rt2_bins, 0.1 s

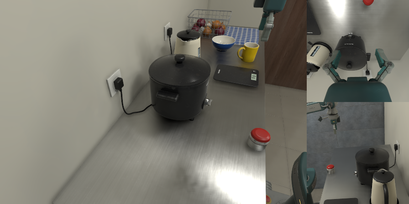R 392 -90 371, 0 0 -100, 0 100 0, 70. Camera 483 465 572, 30 -69 -66, -93 -35 -6

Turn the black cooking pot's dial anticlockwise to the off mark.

0 130 130 128 128 128 127 1
